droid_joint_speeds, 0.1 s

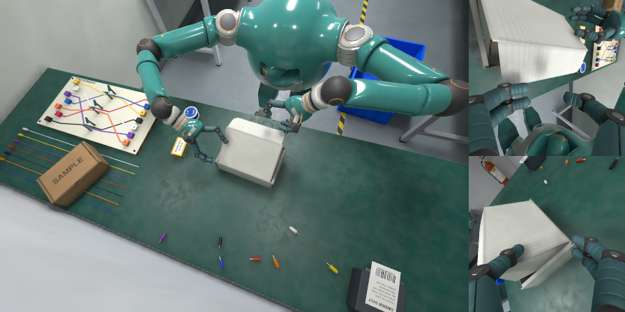R joints 95 80 -58 102 -52 52 -100, 556 -120 118, 13 77 -62, 72 -50 -48, 75, tips 0 -44 143, 12 47 147, -12 47 147. L joints 112 79 -56 127 -65 61 -20, 416 51 179, 6 -62 -78, -11 -78 61, 47, tips 0 32 130, 12 -32 132, -12 -32 132. Torso joints 346. Base. Camera 814 133 824, -33 -24 -91, -35 93 -12

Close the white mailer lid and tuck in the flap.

[-0.26, -0.53, 0.31, -0.80, 0.57, 0.64, -1.21, 0.35, 0.000, -0.027, 0.003, 0.000, 0.026, 0.001, 0.000, 0.022, 0.002, 0.52, -0.93, -0.33, -0.21, -0.64, 0.34, 0.88, 0.66, 0.000, -0.029, -0.012, 0.000, 0.026, -0.008, 0.000, 0.026, -0.008, 0.000, 0.000, 0.000, 0.00]
